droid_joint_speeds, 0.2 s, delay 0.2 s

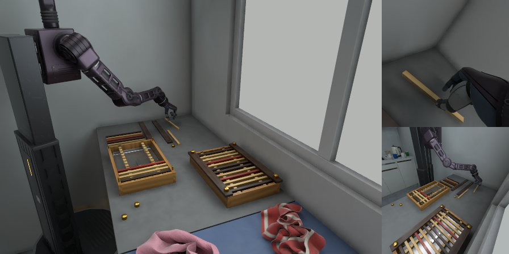R joints 33 3 -22 57 -10 -57 41, 609 -118 46, 0 0 -100, 95 -30 0, 11, tips 12 23 105, 12 56 105, 5 37 62, -8 34 55, -18 32 50. Torso joints 799. Base. Camera -400 -1269 614, 66 65 -38, 70 -72 -1

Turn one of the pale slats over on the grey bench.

[0.06, -0.05, -0.01, -0.34, -0.07, 0.26, 0.08, 0.83, 0.000, 0.000, 0.000, 0.000, 0.000, 0.000, 0.000, 0.000, 0.000, 0.000, 0.000, 0.000, 0.000, 0.000, 0.000, 0.000, 0.000, 0.000, 0.00]
